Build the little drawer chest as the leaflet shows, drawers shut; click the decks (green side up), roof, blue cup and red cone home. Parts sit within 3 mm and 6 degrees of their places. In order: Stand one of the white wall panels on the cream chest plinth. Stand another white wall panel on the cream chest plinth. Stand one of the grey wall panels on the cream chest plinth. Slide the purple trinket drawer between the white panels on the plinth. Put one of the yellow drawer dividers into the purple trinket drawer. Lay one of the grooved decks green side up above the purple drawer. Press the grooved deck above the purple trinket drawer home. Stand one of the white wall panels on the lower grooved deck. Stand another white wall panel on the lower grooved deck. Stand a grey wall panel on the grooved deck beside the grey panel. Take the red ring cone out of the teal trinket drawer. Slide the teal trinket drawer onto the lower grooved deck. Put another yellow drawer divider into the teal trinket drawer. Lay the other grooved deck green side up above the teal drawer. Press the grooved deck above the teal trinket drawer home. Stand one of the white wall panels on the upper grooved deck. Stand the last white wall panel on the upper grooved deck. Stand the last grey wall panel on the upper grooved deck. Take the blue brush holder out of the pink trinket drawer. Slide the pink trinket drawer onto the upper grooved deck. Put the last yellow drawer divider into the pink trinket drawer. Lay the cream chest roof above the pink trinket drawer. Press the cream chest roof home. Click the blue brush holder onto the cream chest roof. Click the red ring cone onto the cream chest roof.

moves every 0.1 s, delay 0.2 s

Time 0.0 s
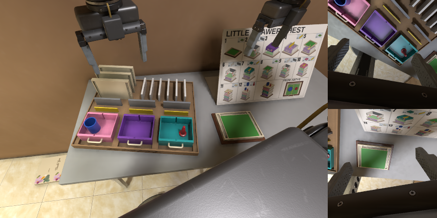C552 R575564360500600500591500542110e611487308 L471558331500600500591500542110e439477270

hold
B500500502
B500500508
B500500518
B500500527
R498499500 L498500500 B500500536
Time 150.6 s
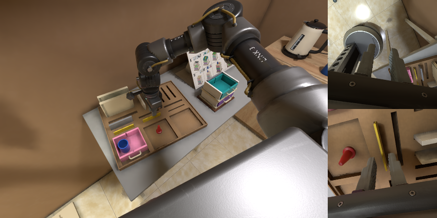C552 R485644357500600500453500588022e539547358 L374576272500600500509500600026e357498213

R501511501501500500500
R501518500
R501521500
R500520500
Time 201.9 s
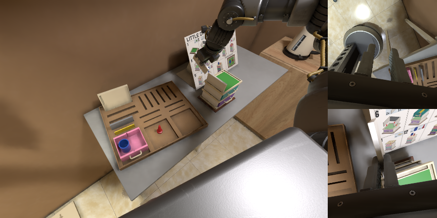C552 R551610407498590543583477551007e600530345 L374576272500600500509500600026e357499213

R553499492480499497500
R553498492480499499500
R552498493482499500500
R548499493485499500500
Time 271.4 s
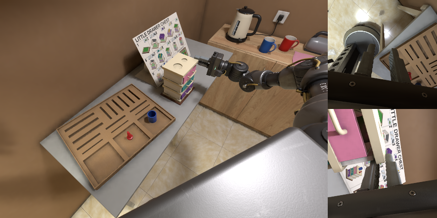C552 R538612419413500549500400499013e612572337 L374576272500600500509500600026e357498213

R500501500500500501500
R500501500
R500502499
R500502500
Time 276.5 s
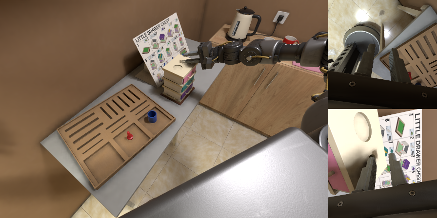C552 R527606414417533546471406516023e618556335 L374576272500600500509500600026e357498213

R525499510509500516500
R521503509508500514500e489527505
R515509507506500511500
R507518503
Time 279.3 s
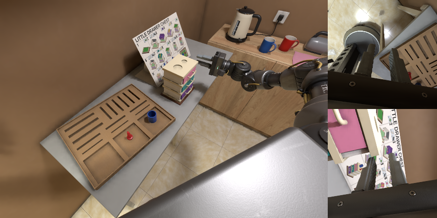C552 R541611420412501548499400500023e613573336 L374576272500600500509500600026e357498213

R496454497499501499539e518467491
R489460490495501494500
R481473481491502489500
R475488474489502485500
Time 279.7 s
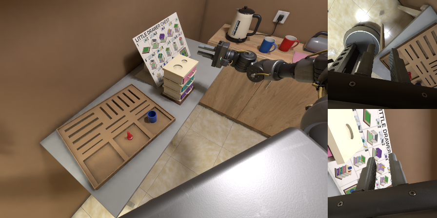C552 R539595419413504549497400503037e620560332 L374576272500600500509500600026e357498213

R472498471488502483500
R472505472488502483500
R473506472487502483500
R473506472487502483500
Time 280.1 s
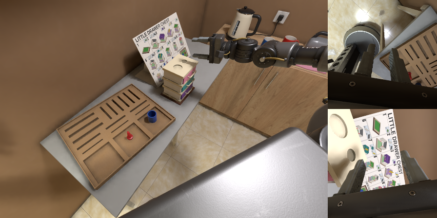C552 R529592408418529549477404518062e625551328 L374576272500600500509500600026e357498213

R473505471487502483500
R473505471488503483500e477475520
R474504471488503483500
R474504471487503482500
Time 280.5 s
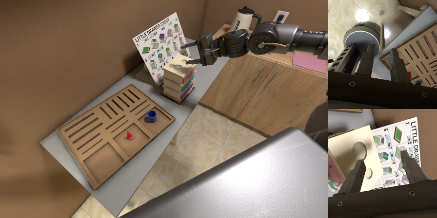C552 R520594399427552545460414533062e622547331 L374576272500600500509500600026e357498213

R474504471487502482500
R474504470487502483500
R474504470487503483500
R475503470487503483500
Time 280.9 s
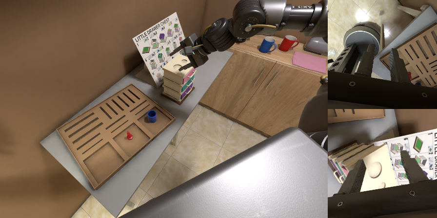C552 R510596387444574537443433547062e609535341 L374576272500600500509500600026e357498213

R474502469487503483500e436464517
R474503469487503483500
R475503469488503483500
R475503469487503483500
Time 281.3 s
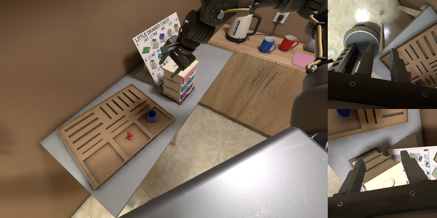C552 R499597374466591524432459561062e581519350 L374576272500600500509500600026e357498213

R476505470487503483500
R476516470488502484500
R477530472489502485500
R483545479492502489500e450521505
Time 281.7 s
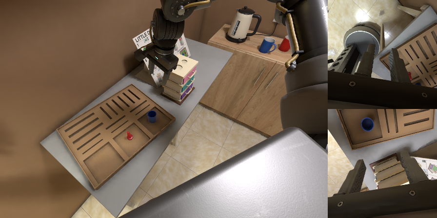C552 R489600362488599508428486568062e555513352 L374576272500600500509500600026e357498213

R490554488495501493500e465530507
R497558495497500497500e481536509
R500559498e487540509
R501552500e492536507
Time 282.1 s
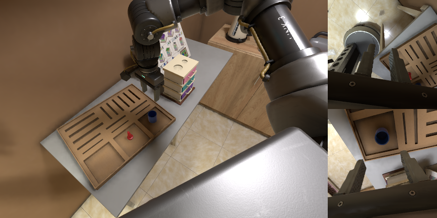C552 R484620356500600500429500570062e540524355 L374576272500600500509500600026e358498213

R500545499e493531505
R499532500
R500520500
R500510500
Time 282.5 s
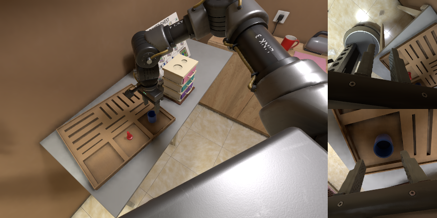C552 R484636356500600499429501570062e537534356 L374576272500600500509500600026e357498213

hold
hold
hold
hold
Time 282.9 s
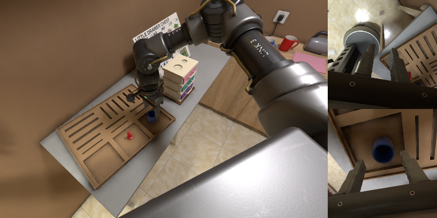C552 R484640356500600500429500570062e536539357 L374576272500600500509500600026e357498213

R500504501
R500509501501501500500
R500515501
R500519500
R500518501
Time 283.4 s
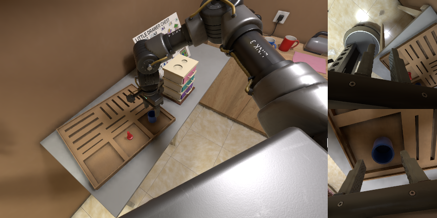C552 R484642356500600500429500570062e536540357 L374576272500600500509500600026e357498213

R499513500
R499507500
hold
hold
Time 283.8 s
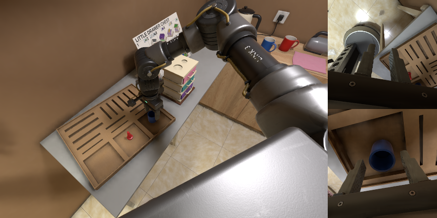C552 R484649356500600500429500571062e534545357 L374576272500600500509500600026e357498213

R501500500500500500475
hold
hold
hold
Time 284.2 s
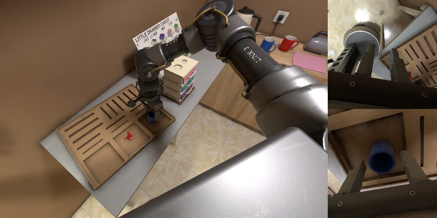C552 R484649357500600500429500571056e534545357 L374576272500600500509500600026e357498213

hold
hold
R500500499500500500492
hold
hold
R500500500
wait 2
R500493500
R500486500
R500478500
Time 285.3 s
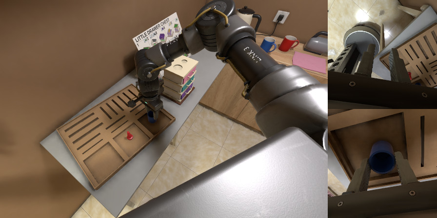C552 R484649356500600500429500571043e535545357 L374576272500600500509500600026e357498213

R500473500
R501468501e505475498
R502467503
R506467509500499500500
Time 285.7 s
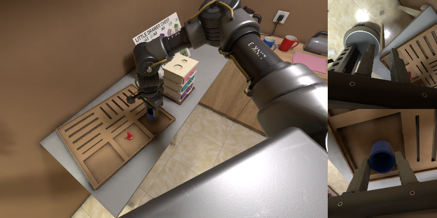C552 R484640356500600501429499571043e536538357 L374576272500600500509500600026e357498213

R511467515500498500500
R517463524500497500500
R521459529500497499500
R522455532499496500500
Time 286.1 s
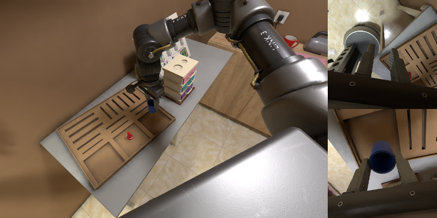C552 R487627361500600501428499569043e543528356 L374576272500600500509500600026e357498213

R522455532500496500500e519470492
R524457535500496500500e517472491
R527461538500496499500e513477492
R529468542500497500500e511484494
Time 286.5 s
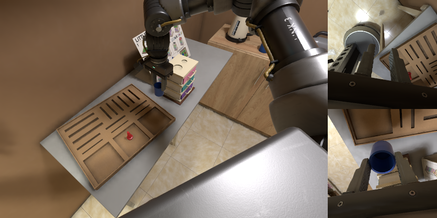C552 R494612371500600500425500566043e549520354 L374576272500600500509500600026e357498213

R531474545500497500500
R531481545500497500500
R528486541500496500500
R522497532
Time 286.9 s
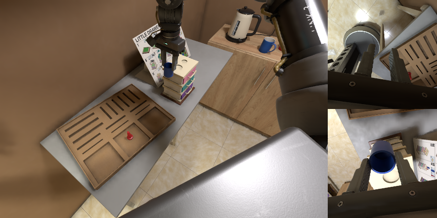C552 R507598390500600499422500562043e554512351 L374576272500600500509500600026e357498213

R515508522501498499500
R508515511
R503515505
R501510501
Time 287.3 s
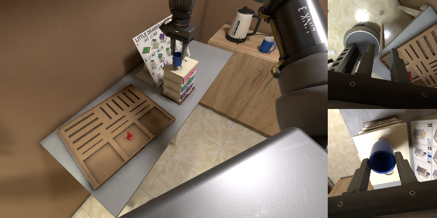C552 R515597401500600499419500559043e552515352 L374576272500600500509500600026e357498213

hold
hold
hold
R500501499
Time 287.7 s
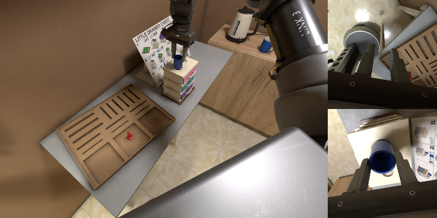C552 R515601402500600500419500559043e552516353 L374576272500600500509500600026e357498213

R500503499
R501505500
R501506500
R500506500
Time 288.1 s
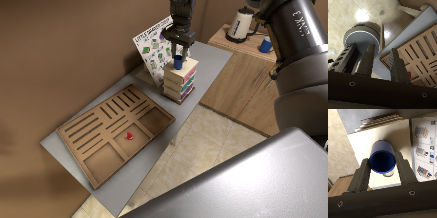C552 R515601402500600500419500559043e553517353 L374576272500600500509500600026e357498213

R500505500
R500504500
R500502499
hold
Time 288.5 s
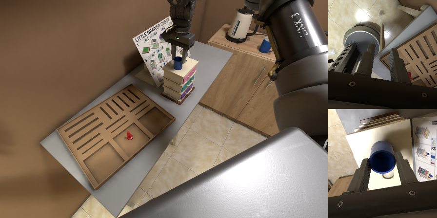C552 R515603402500600500419500559043e553518354 L374576272500600500509500600026e357498213

hold
R500505500
R500507500
R500509500
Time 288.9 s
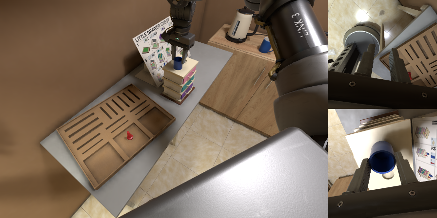C552 R515603402500600500419500559043e553518354 L374576272500600500509500600026e357498213

R500511500e504510503
R500512500
hold
hold
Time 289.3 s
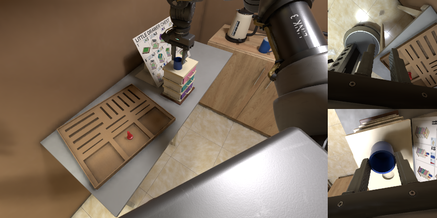C552 R515604403500600501419499559043e553519355 L374576272500600500509500600026e357499214

hold
R500506500
R500502500
R500499500
R500497499
hold
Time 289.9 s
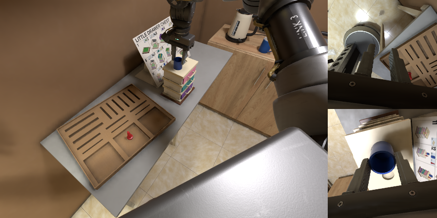C552 R515604402500600500419500559043e553519354 L374576272500600500509500600026e357498213

hold
hold
R500498499
R500499499500500500515
hold
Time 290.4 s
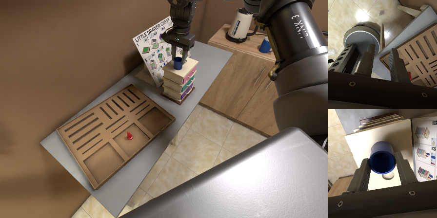C552 R515604402500600500419500559043e554519354 L374576272500600500509500600026e357498212

hold
hold
hold
hold
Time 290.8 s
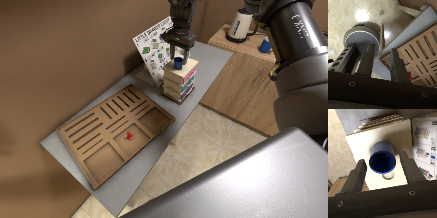C552 R515604402500600500419500559058e554519354 L374576272500600500509500600026e357498213

hold
R500494500
R500488499
R498480498
R496478494500500500478
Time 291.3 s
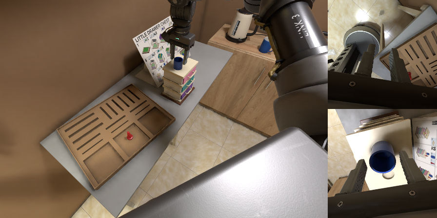C552 R515602402500600500419500559058e553519354 L374576272500600500509500600026e357498213

R489488486
R481503476500501500500
R474516467500502500500
R470521463500503500500
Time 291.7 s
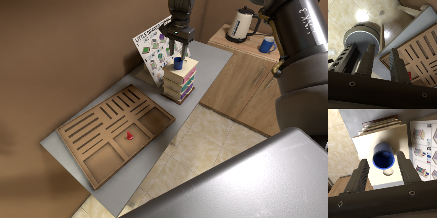C552 R511597397500600501420500559036e554515353 L374576272500600500509500600026e357498213

R468523460499503500500
R467523459499503500500e487509503
R467522458
R467522459500502500500
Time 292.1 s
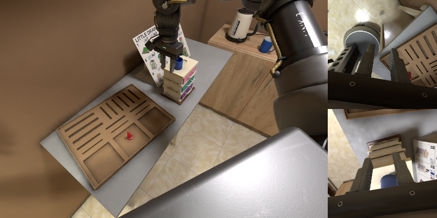C552 R499606381500600500422500563036e551519354 L374576272500600500509500600026e357498213

R467522458500502500500
R467523459500503501500
R467523459499503501500
R468522460499503500500
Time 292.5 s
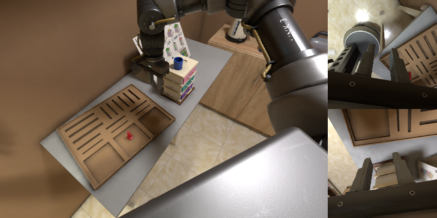C552 R486615365500600501424500565036e542524355 L374576272500600500509500600026e357498213

R467522459499502500500e464512495
R468522459500502500500e463512493
R468522459500502500500
R468522459500503500500
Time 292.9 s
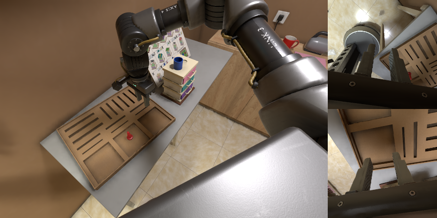C552 R475622351500600500426500567036e532528354 L374576272500600500509500600026e357498213

R471521462
R474519468500502501500
R481520477
R488523485
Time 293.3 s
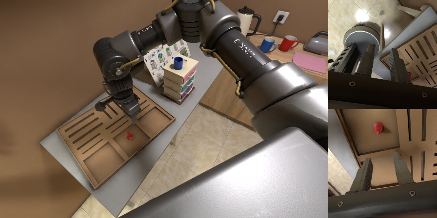C552 R463631336501600500428500570036e517535350 L374576272500600500509500600026e357498213

R496522493500501500500
R499517498
R501509501
R500503501
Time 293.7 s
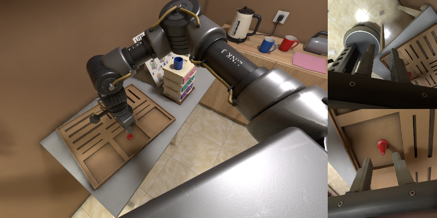C552 R458639331500600500429500571036e510542348 L374576272500600500509500600026e357498213

hold
R500500499
hold
R500502500
R500507500500499500500
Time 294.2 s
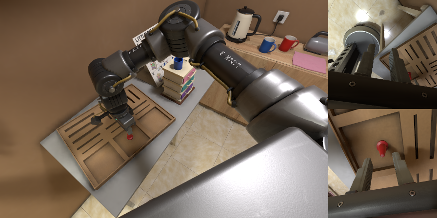C552 R458641331500600500430500571036e510544348 L374576272500600500509500600026e357498213

R500514500
R500520500
R500524500
R501525500e496515498
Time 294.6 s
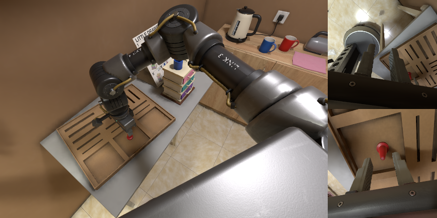C552 R458645331500600500429500570036e509548348 L374576272500600500509500600026e357498213

R501522500
R500518500
R500511500
R500506500
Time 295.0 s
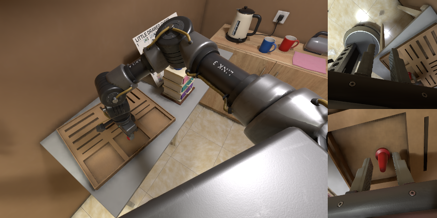C552 R458654331500600500429500570036e508552347 L374576272500600500509500600026e357498213

hold
hold
R501499500500500500473
hold
hold
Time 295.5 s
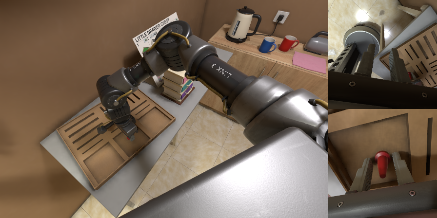C552 R458656331500600500429500570036e507554347 L374576272500600500509500600026e357498213

R500500500
hold
hold
hold
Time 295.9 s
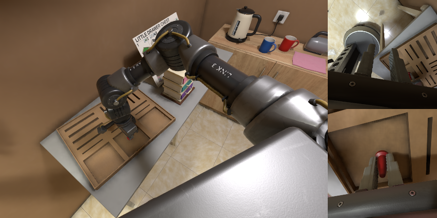C552 R458656331500600500429500570016e507554347 L374576272500600500509500600026e357498213

hold
R500494500
R500487500
R500478500
R500473500
R499471501501500503500
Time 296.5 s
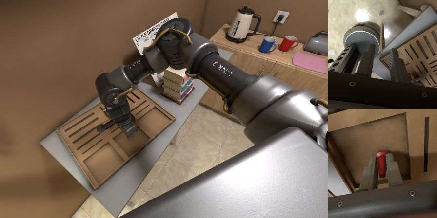C552 R458653331500600500429500570016e508553347 L374576272500600500509500600026e357498213

R499474502503500505500
R500477507505499508500
R502478514507499509500
R504478523509499511500
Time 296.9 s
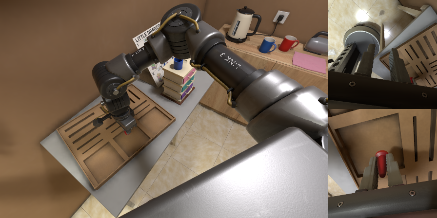C552 R458641332494600504429493570016e512544349 L374576272500600500509500600026e357498213

R506477531511499512500e531482511
R509473541512499512500e534480510
R510469547513499511500
R511465551514499510500
